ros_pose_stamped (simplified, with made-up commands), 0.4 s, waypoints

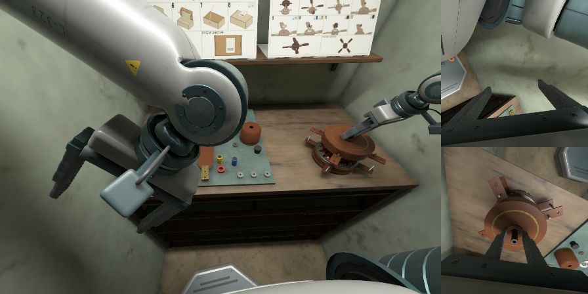R 478 -589 143, 38 3 -93, -9 100 0, 44. L 276 146 290, 2 71 -70, 30 67 68, 128. Base. Camera 132 -20 555, 67 -13 -73, -19 -98 0
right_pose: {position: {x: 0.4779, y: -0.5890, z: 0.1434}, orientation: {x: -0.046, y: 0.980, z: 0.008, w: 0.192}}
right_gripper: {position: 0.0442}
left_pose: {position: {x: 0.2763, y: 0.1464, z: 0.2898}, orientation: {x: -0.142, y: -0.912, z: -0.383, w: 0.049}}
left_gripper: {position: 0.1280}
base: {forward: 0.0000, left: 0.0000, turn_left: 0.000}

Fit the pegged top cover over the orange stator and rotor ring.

right_pose: {position: {x: 0.4770, y: -0.5888, z: 0.1224}, orientation: {x: -0.047, y: 0.980, z: 0.008, w: 0.191}}
right_gripper: {position: 0.0340}
left_pose: {position: {x: 0.2765, y: 0.1467, z: 0.2896}, orientation: {x: -0.142, y: -0.912, z: -0.382, w: 0.049}}
base: {forward: 0.0002, left: -0.0001, turn_left: 0.000}
